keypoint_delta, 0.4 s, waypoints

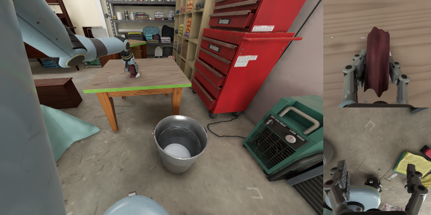R 547 280 108, -2 100 -3, 69 0 -72, 104. L -208 289 795, 3 82 56, 100 -1 -4, 35. Head 46 39. Camera 785, 0 63 78, 100 0 0

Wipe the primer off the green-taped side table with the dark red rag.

R500500500500500502500502502 L524502500508497498524504497 E500501
